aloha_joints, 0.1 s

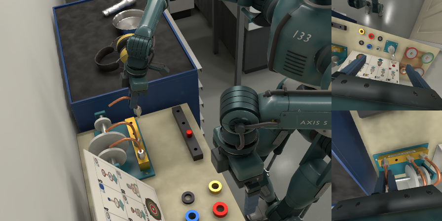R joints 95 37 -99 94 -99 76 -120, 543 -163 145, 25 -1 -97, 2 100 0, 7. L joints -29 130 38 93 124 -90 26, 441 344 339, 0 0 -100, 0 100 0, 110. Torso joints 443. Base. Camera 653 725 997, -16 -68 -71, -94 33 -10
[-0.501, 2.266, 0.663, 1.620, 2.169, -1.579, 0.447, 1.00, 1.657, 0.646, -1.726, 1.641, -1.732, 1.330, -2.094, 0.07, 0.443, 0.000, 0.000, 0.000]

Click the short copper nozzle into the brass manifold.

[-0.500, 2.266, 0.663, 1.621, 2.169, -1.579, 0.447, 1.00, 1.638, 0.610, -1.722, 1.517, -1.731, 1.308, -2.164, 0.00, 0.443, 0.000, 0.000, 0.000]
